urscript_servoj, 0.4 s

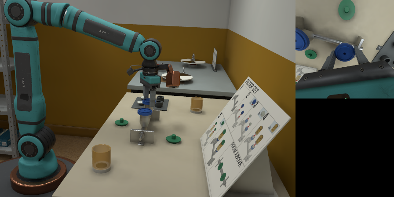R joints 30 -6 114 0 72 -30, 515 -263 884, 0 0 -100, 0 100 0, 56. Camera 24 -1354 1273, 39 87 -30, 92 -39 4
servoj([0.5251, -0.0986, 1.9854, 0.0012, 1.2484, -0.5235])
rq_move(125)

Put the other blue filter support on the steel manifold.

servoj([0.5258, -0.0994, 1.9800, 0.0015, 1.2558, -0.5242])
rq_move(78)
